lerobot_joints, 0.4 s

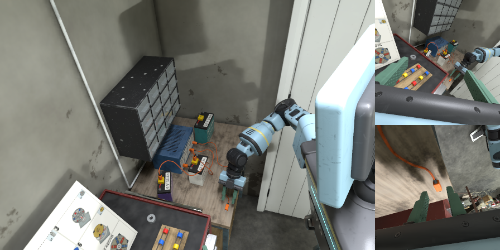R joints 15 72 -33 119 74 -47 -36, 332 -313 47, 19 43 -88, -92 40 0, 36. L joints 67 44 -36 114 -78 54 -20, 480 87 414, 23 -93 -28, -96 -27 12, 110. Torso joints 481. Base. Camera 397 331 1077, 10 -75 -66, -99 -5 -9
{"right_j1.pos": 15.1, "right_j2.pos": 72.3, "right_j3.pos": -32.8, "right_j4.pos": 118.6, "right_j5.pos": 73.6, "right_j6.pos": -47.4, "right_j7.pos": -35.9, "right_grip.pos": 33, "left_j1.pos": 66.6, "left_j2.pos": 44.0, "left_j3.pos": -35.8, "left_j4.pos": 113.6, "left_j5.pos": -77.9, "left_j6.pos": 53.5, "left_j7.pos": -19.7, "left_grip.pos": 100, "t1.pos": 480.7, "forward.pos": 0.0, "left.pos": 0.0, "turn_left.pos": 0.0}

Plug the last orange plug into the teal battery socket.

{"right_j1.pos": 17.9, "right_j2.pos": 66.6, "right_j3.pos": -36.7, "right_j4.pos": 114.4, "right_j5.pos": 69.7, "right_j6.pos": -48.1, "right_j7.pos": -36.4, "right_grip.pos": 33, "left_j1.pos": 66.5, "left_j2.pos": 43.9, "left_j3.pos": -35.8, "left_j4.pos": 113.6, "left_j5.pos": -77.8, "left_j6.pos": 53.5, "left_j7.pos": -19.8, "left_grip.pos": 100, "t1.pos": 481.2, "forward.pos": 0.0, "left.pos": 0.0, "turn_left.pos": 0.0}
